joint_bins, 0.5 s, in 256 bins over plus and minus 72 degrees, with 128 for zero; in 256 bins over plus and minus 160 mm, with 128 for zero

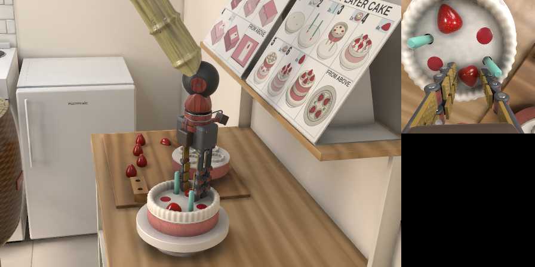R joints 9 34 30 81 3 37 128, 637 -85 1003, -3 3 -100, -65 76 4, 38. Torso joints 421. Base. Camera 551 -1205 1611, 8 92 -38, 100 -7 4

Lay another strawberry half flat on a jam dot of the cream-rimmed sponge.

129 120 125 131 128 135 127 74 128 128 128 128
